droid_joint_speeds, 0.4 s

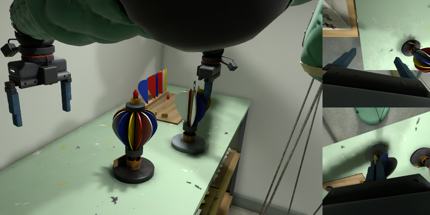R joints 93 18 -126 127 70 -61 -76, 467 36 219, 0 0 -100, -17 99 0, 3. L joints -3 80 -9 111 76 -82 23, 579 622 291, 0 0 -100, 0 -100 0, 110. Torso joints 929. Base. Camera 14 948 547, 55 -76 -35, -80 -60 6

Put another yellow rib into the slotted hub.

[-0.02, -0.01, -0.01, -0.01, -0.02, 0.01, 0.00, 1.00, 0.00, 0.00, 0.00, 0.00, 0.00, 0.00, 0.00, 0.00, 0.000, 0.000, 0.000, 0.000]
